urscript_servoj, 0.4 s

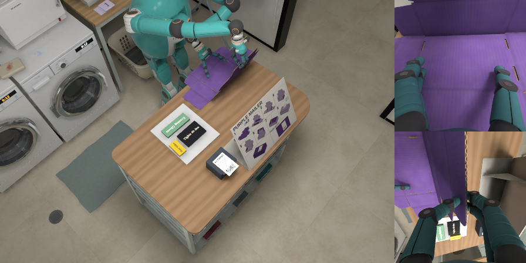R joints 117 20 -82 28 -81 92 -148, 635 -39 1144, 21 -1 -98, 98 2 21, 0, tips 0 -8 144, 12 7 147, -12 7 146. L joints 100 24 -103 120 -141 95 35, 428 3 914, 76 8 -64, 1 -99 -10, 126, tips 0 76 146, 12 -74 147, -12 -74 147. Torso joints 483. Base. Camera 1315 -1040 2575, -35 34 -87, 74 68 -4
servoj([2.0393, 0.3454, -1.4272, 0.4964, -1.4105, 1.6099, -2.5823]) # right
rq_move(255) # right
set_thumb([0.000, -0.008, 0.144]) # right
set_index([0.012, 0.007, 0.147]) # right
set_middle([-0.012, 0.007, 0.146]) # right
servoj([1.7537, 0.4127, -1.7930, 2.1003, -2.4671, 1.6666, 0.6146]) # left
rq_move(0) # left
set_thumb([0.000, 0.076, 0.146]) # left
set_index([0.012, -0.074, 0.147]) # left
set_middle([-0.012, -0.074, 0.147]) # left
set_torso([0.483])
set_base([0.000, 0.000, 0.0000])

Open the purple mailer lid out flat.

servoj([2.0391, 0.3434, -1.4280, 0.4915, -1.4117, 1.6085, -2.5862]) # right
set_thumb([0.000, 0.010, 0.135]) # right
set_index([0.012, -0.012, 0.137]) # right
set_middle([-0.012, -0.008, 0.138]) # right
servoj([1.7280, 0.3956, -1.8175, 2.0759, -2.4985, 1.6557, 0.6234]) # left
set_thumb([0.000, 0.075, 0.146]) # left
set_base([0.000, 0.000, -0.0001])
